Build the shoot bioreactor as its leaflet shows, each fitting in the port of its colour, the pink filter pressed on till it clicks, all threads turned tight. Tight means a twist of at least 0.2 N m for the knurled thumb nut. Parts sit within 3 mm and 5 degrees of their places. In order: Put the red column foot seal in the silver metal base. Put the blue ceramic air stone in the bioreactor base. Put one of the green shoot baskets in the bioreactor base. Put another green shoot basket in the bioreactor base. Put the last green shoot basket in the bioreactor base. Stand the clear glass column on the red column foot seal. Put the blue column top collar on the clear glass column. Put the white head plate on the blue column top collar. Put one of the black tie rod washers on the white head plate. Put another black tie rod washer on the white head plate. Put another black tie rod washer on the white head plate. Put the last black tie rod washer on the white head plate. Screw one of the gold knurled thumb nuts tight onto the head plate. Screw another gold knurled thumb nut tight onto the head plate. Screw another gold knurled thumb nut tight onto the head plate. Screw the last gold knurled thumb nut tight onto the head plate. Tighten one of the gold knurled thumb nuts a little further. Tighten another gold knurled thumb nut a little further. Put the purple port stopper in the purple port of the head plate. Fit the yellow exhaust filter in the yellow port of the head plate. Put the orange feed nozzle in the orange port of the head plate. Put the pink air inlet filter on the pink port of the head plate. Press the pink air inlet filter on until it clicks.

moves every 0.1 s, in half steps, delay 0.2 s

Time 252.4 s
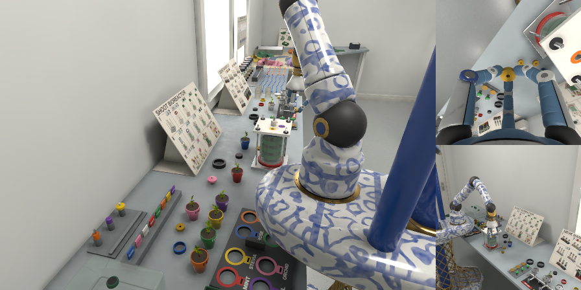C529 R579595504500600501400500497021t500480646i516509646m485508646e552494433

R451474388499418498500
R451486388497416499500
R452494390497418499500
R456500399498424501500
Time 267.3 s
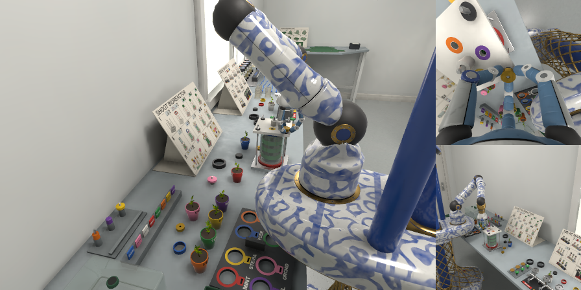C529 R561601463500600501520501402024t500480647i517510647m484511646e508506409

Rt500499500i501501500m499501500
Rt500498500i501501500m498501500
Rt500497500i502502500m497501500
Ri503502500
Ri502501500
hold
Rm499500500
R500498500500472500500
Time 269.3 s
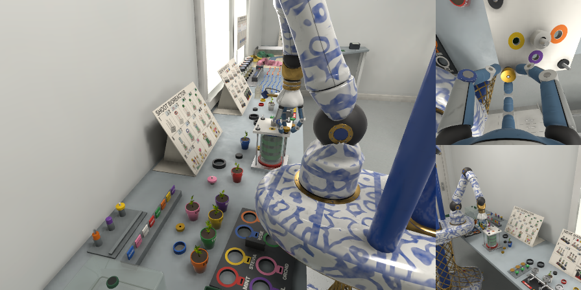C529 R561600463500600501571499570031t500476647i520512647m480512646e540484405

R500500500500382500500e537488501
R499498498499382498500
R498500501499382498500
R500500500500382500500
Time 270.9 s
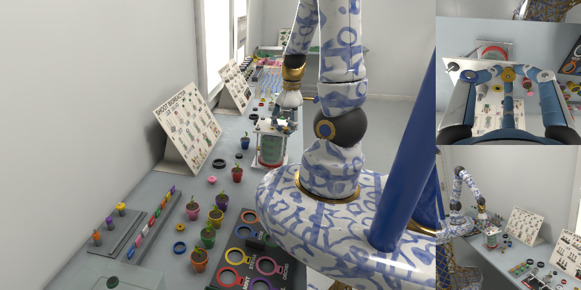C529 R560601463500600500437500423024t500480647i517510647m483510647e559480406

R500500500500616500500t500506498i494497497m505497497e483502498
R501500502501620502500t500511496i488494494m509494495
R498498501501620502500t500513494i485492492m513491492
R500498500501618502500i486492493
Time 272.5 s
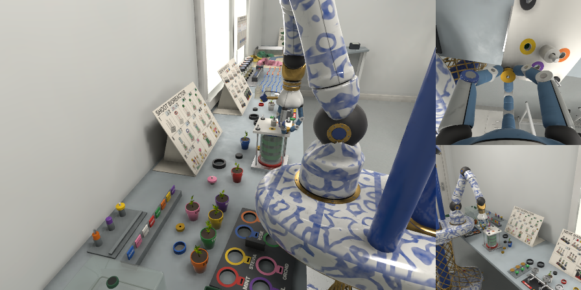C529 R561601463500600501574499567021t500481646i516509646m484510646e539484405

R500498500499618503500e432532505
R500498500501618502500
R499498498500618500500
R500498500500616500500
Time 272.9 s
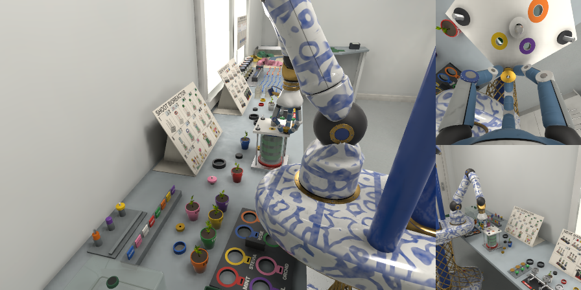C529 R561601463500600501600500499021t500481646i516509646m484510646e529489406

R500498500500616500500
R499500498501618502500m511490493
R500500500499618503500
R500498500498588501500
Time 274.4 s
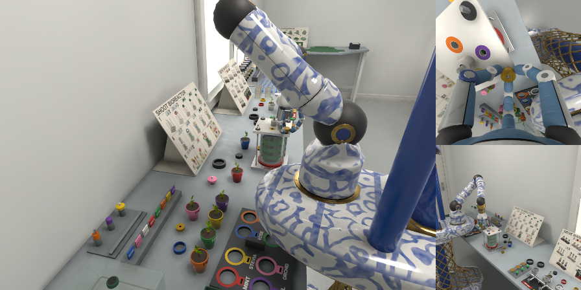C529 R561601463500600501520501402027t500478647i519511646m482511646e508506409

Ri502501500
R500500500500472500500m499501500e506492499
R500500500500426500500t500499500
R500498500500394500500
R500498500500384500500m499500500
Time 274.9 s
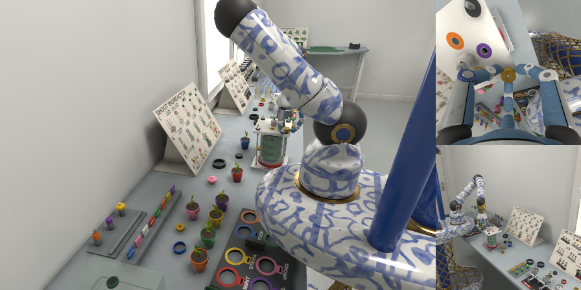C529 R561601463500600501543500410030t500477647i520512646m481512646e511503409

R500498500502382499500
R500498500501382497500
R500498500501382497500
R500498500500382500500
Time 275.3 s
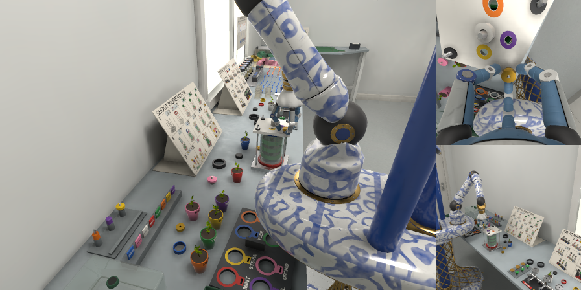C529 R561601463500600501596500472031t500476647i521512646m480512646e523492406

R500500500500382500500
R500500500500384500500
R500498500501384497500
R501498502501382497500
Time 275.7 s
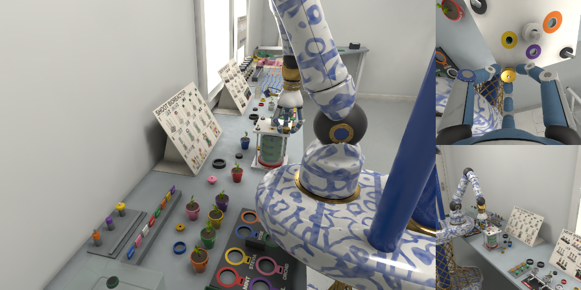C529 R561601463500600500585500553031t500476647i521512646m480512646e537485406

R500500500499382498500
R500500500500382500500e535492502
R500500500500382500500
R500500500499382498500
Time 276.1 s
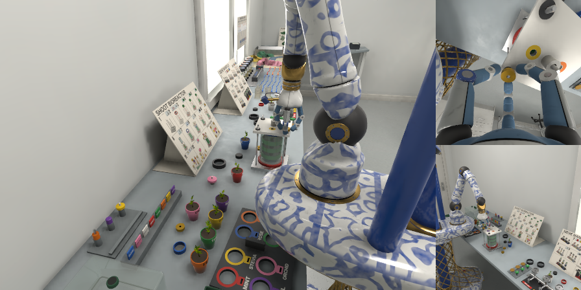C529 R561601463500600501516499599031t500476647i521512646m480512646e547482405

R500500500499384498500
R500500500500384500500
R499500498500382500500
R499500498499382498500
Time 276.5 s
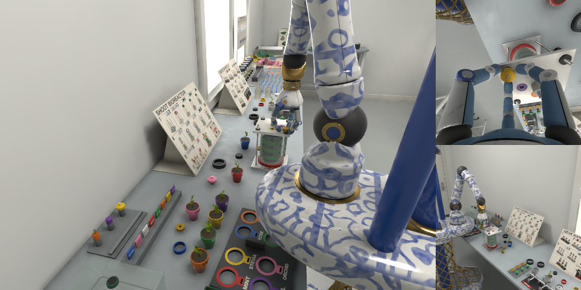C529 R560601463500600501445500584031t500476647i521512646m480512646e551481406

R498500501499382498500
R500500500500382500500
R500500500500382500500
R500500500502382499500t500501500
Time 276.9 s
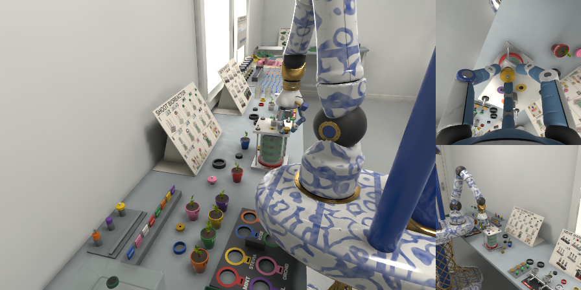C529 R560601463500600500400500503031t500476647i521512646m480512646e556480406

R500500500502382499500t500505500i496498500m504498500
R500500500499382498500
R500500500499440498500t500505500i496498500
R500500500500532500500t500499500i496497500m504498500
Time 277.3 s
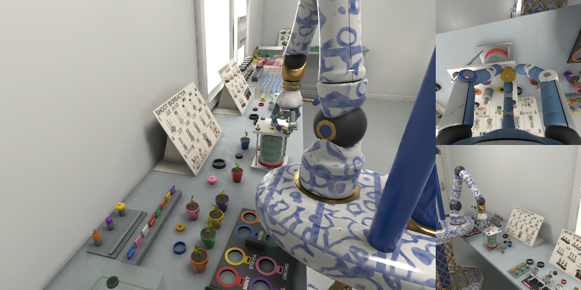C529 R560601463500600501431501427026t500479647i518511647m482510646e559480406

R499500498501596502500i500499500m504498500
R500500500501616502500t500502499i498500499m500499500e484502500
R500500500500618500500t500509497i493498497m504496497
R500498500498618501500t500512496i488494494m510492494
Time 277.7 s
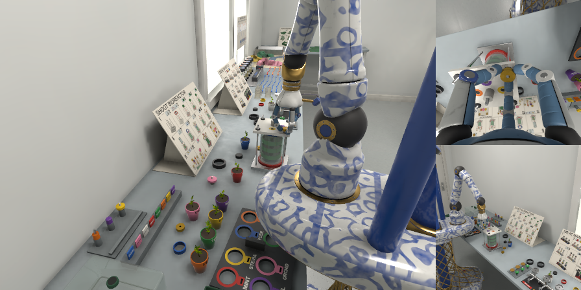C529 R560601463500600501406500466025t500478647i517509647m484511647e557480406

R500498500499620503500t500513495i486492493m514492492
R500498500501620502500
R500498500500618500500
R500498500500618500500
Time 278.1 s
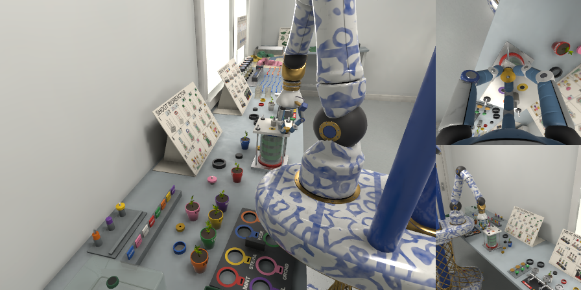C529 R560601463500600501412499548021t500481647i516509646m485510646e554480406

R500498500500618500500e476504497
R500498500501618502500
R498498501501618502500
R500498500501618502500
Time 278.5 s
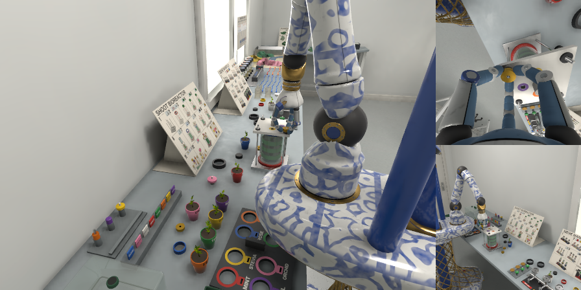C529 R561601463500600501478499597021t500481647i516509646m485511646e550481406

R500498500499618503500e459510500
R500498500499618503500
R498498501500618500500
R500498500500618500500
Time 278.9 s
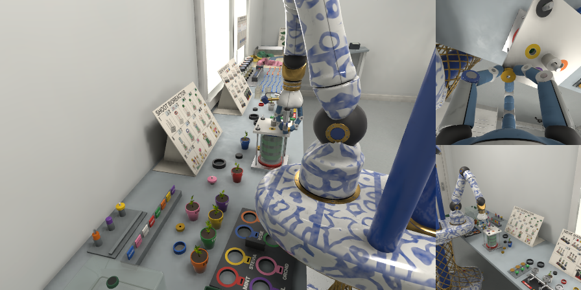C529 R561601463500600500559500581021t500482647i516509646m485511646e542483406

R500498500500618500500
R500498500500618500500e433532502
R500498500500618500500
R500498500501616502500
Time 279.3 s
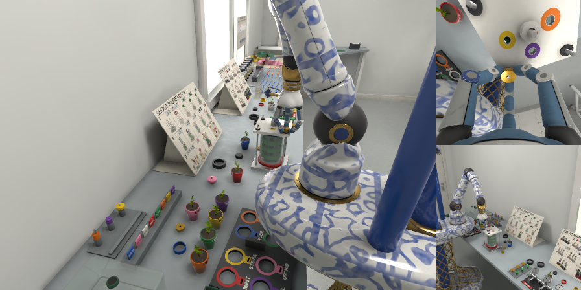C529 R561601463500600500600500509021t500482647i516509646m485511646e530489406

R500500500501616502500
R500500500500618500500e434552508
R500500500498618501500
R500500500498616501500
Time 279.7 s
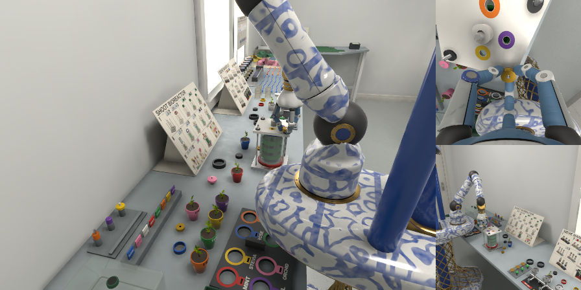C529 R561601463500600501573500432021t500482647i516509646m485511646e516498408

R500500500500588500500
R500500500500544500500i485493493m513492494
Rt500509496i488495494m510493495
Rt500508496i489496495m509494496
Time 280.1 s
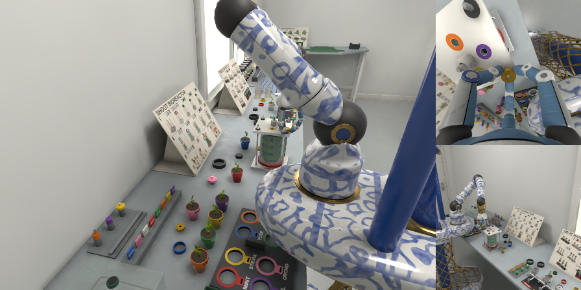C529 R561601463500600501521501402021t500482647i516509646m486511646e508506409

Rt500507497m508495496
Rt500503499i495498498m504497498
Rt500501500i500499500m501500500
Rt500499500i501500500m499500500
Rt500499500i501501500m499501500
Rt500498500i502501500m498501500
Rt500497500i503502500m497502500
hold
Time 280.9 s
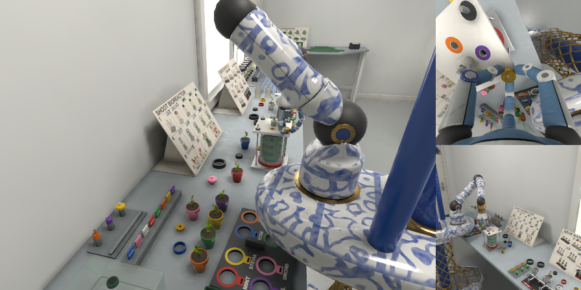C529 R561601463500600500520500402026t500479647i518511647m483513647e509505409

Rm498500500
Rm498499500
hold
R500498500500472500500m499499500
R500498500500426500500e527470492
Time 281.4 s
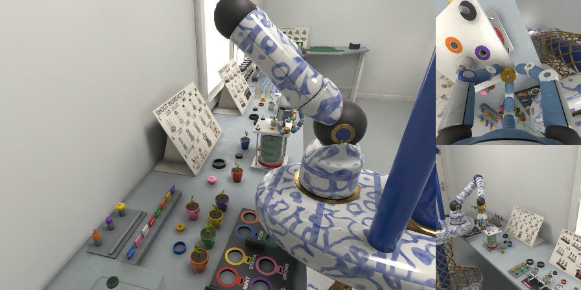C529 R561601463500600500520500402031t500477647i521512647m480513647e509505409

R500498500502394499500
R500500500502384499500
R500500500499382498500
R500498500499382498500
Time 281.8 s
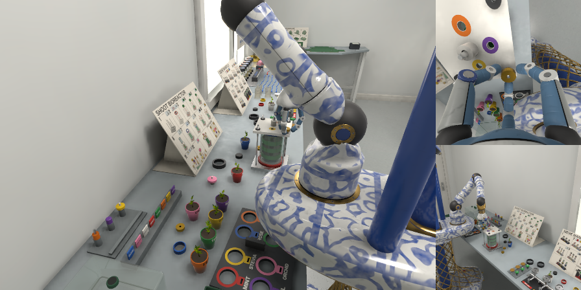C529 R561601463500600501568501427031t500477647i521512647m480512647e517497407

R498498501502382499500
R500498500502382499500
R503498501500382500500
R500498500499382498500
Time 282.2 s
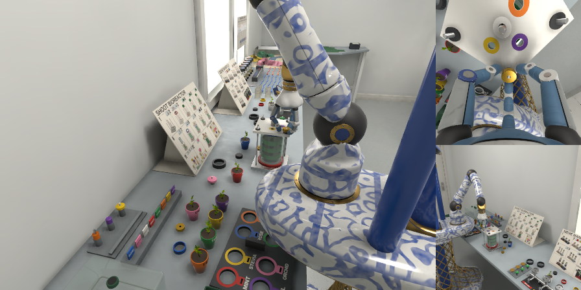C529 R561601463500600501600500503031t500477647i521512647m480512647e530488406

R500500500499382498500
R498500501500382500500e546482500
R500500500500384500500
R500500500500384500500
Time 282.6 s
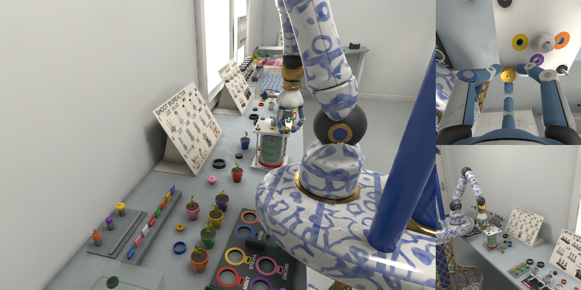C529 R561601463500600500571499570031t500477647i521512647m480512647e540484405

R500498500500382500500
R500498500501382497500
R500500500501382497500
R499500498499382498500
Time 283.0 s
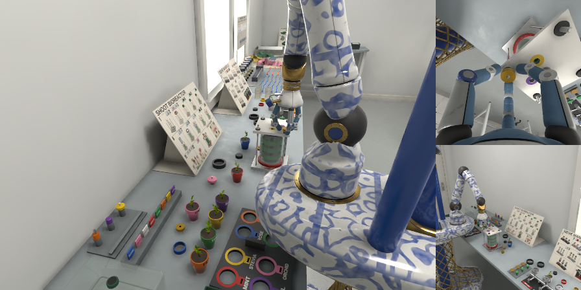C529 R560601463500600501484499599031t500477647i521512647m480512647e550481406

R500500500500384500500
R500500500500382500500
R500500500499382498500
R498500501499382498500
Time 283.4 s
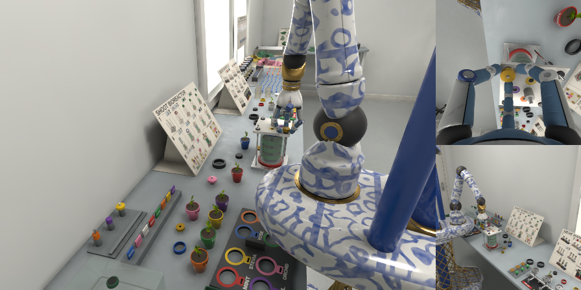C529 R560601463500600501416499554031t500477647i521512647m480512647e555480406

R500500500500382500500
R500500500500382500500t500502500i499499500m500499500
R500502500500382500500t500506500i495497500m504497500
R500502500500384500500
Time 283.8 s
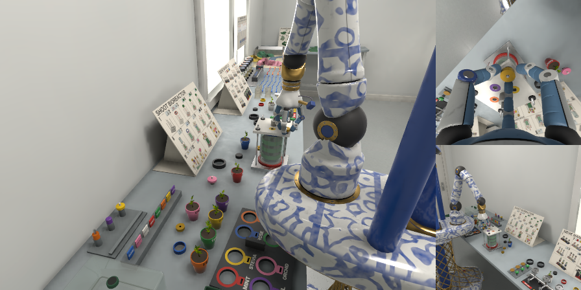C529 R560601463500600501404500472031t500477647i521512647m480512647e558480406

R500500500500442500500t500501499i495497500m505497500
R499498498500530500500i499499500m505497500
R500500500500594500500t500504498i498498498m502499499e485500497
R500500500500616500500t500509497i492496496m506496496
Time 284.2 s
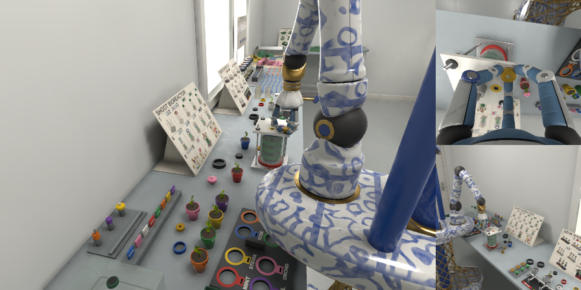C529 R560601463500600500436500423024t500480648i517510647m483510647e559480407

R500500500500620500500t500513496i487494494m510492494
R500498500500620500500t500514495i484493493m512490493
R500498500500618500500
R498498501501618502500i486492493m513491493
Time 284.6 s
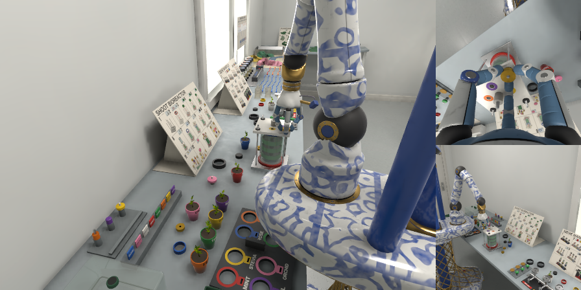C529 R560601463500600501400500497021t500481647i516509647m485510646e556480406

R498498501501618502500
R498498501501618502500
R498498501498618501500e475504500
R500498500499618503500
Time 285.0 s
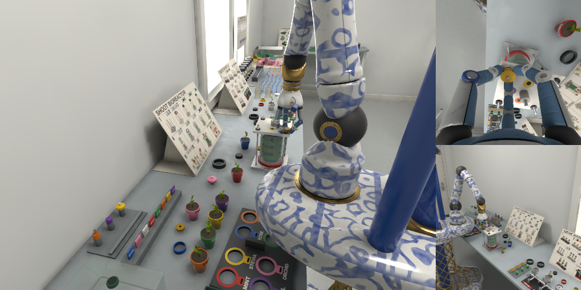C529 R560601463500600501431500573021t500481647i516509647m484510647e553481406

R500498500501618502500
R500498500500618500500e465508498
R498498501500618500500
R498498501500618500500m513490492
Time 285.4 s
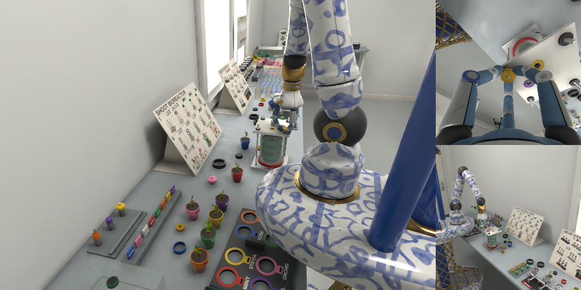C529 R561601463500600501509499600021t500482647i516510647m484510647e547482406

R500498500501618502500e452516499
R500498500501618502500
R500498500501618502500
R500500500500618500500
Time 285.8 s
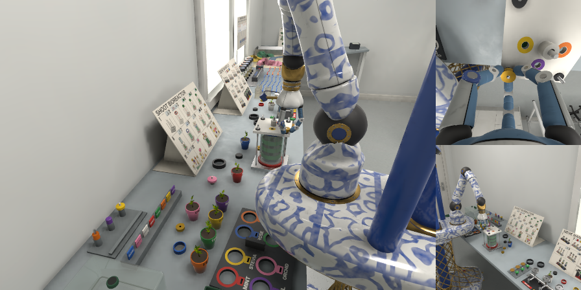C529 R561601463500600500574500567021t500482647i515510647m484510647e539484406

R500500500500618500500e429538504
R500498500500616500500
R500500500501616502500
R500500500501618502500
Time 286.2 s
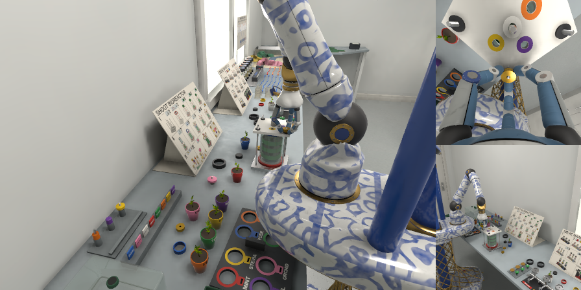C529 R561601463500600500599500488021t500482647i515510647m484510647e526490407

R500500500498618501500
R500500500498618501500e441558514
R500500500500588500500
R500500500500542500500
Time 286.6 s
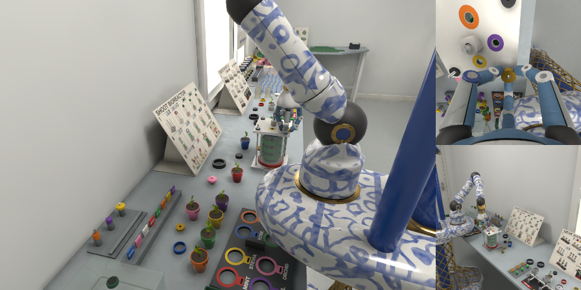C529 R561601463500600500548500412021t500482647i516510647m484510646e511503409

hold
Rt500510496i488492494m510490494
R500500500500500500500t500508496i491494495m508492495
Rt500504498i496497498m504496498
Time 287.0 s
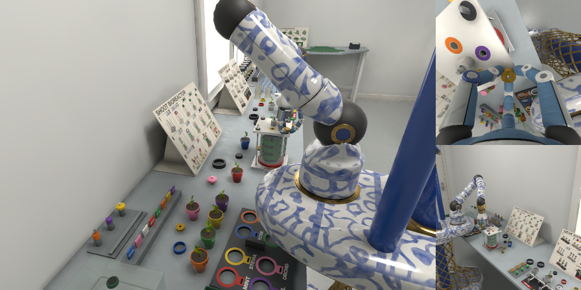C529 R561601463500600501520501402021t500482647i516510647m484510646e508506410

Rt500501500i499500500m500501500
Rt500499500i501501500m500501500
Rt500499500i501501500m499501500
Rt500498500i502501500m498500500
Rt500497500i503501500m497501500
Rt500493500i506503500m494503500
Rt500494499i505502499m496502499
Rm497501500
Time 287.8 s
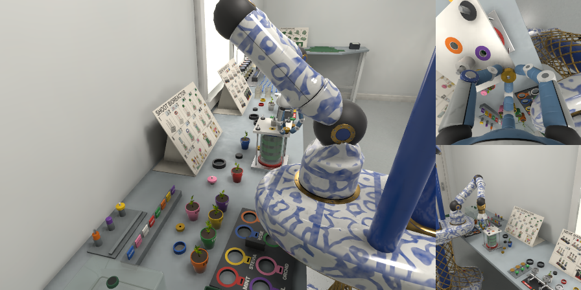C529 R561601463500600501520501402029t500478647i519512647m481512647e508506410

Rt500499499
hold
hold
R500470500
R500442504500496500500t500498500i502501500m498501500
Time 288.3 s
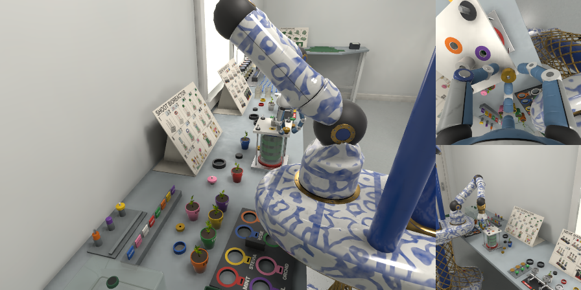C529 R561601463500600501520501402038t500473646i523514646m477513647e508506410

R499428532500482500500
R498434567499464498500
R500458600499448498500
R499486616500438500500
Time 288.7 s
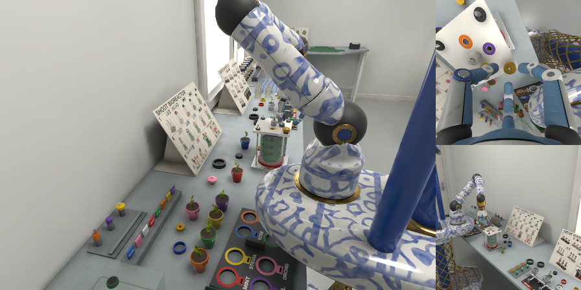C529 R561590467500600501529501404041t500472646i525514646m476514647e512502409

R498500626501434502500e542516593
R498506626501434502500
R498520622501434502500
R498538615501438502500
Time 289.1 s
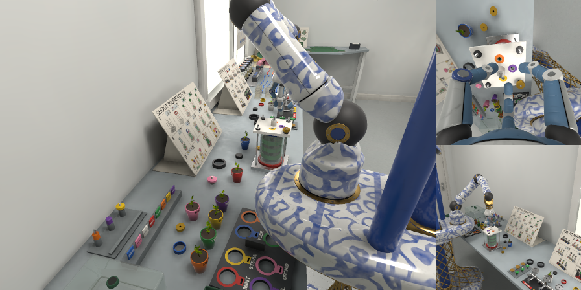C529 R560587491500600500567499425042t500471646i525515646m475514647e520505427

R498570592503450501500
R498598567503464501500
R498616542504476503500
R501624527504486503500e500566546
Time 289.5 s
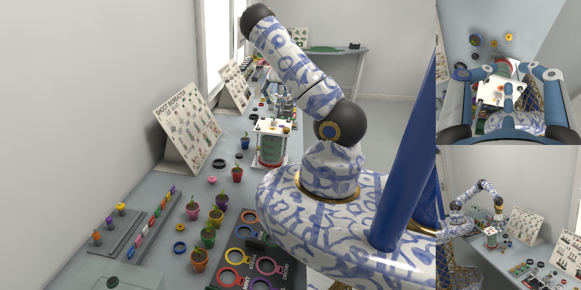C529 R560594511501600499589499454042t500471646i525515646m475514647e526513441

R500624513503494501500
R500620504
R500596500
R501568497
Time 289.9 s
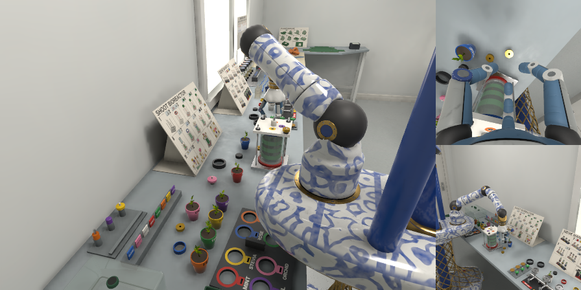C529 R560621518500600499594499466042t500471646i525515646m475514647e527529452

R499536498
hold
hold
hold
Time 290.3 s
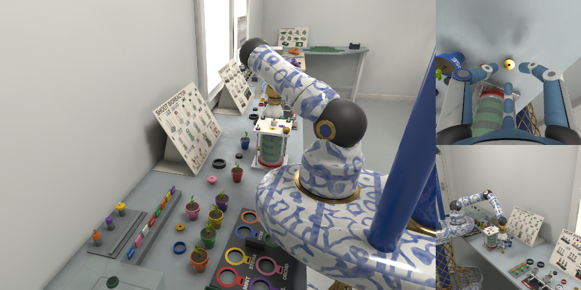C529 R560634518500600500594500465042t500471646i525515646m475514647e527534454

R503520496500498500500
R505542493
R505550493
R503544496501500502500
